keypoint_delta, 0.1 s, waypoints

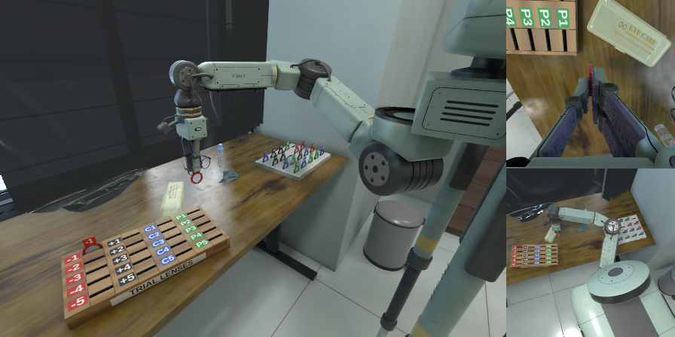R -163 301 620, 1 100 0, -63 1 78, 3. Base. Camera 451, 1 44 90, 100 -2 0

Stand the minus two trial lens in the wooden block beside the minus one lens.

R482500475496500504500500496 B500500500
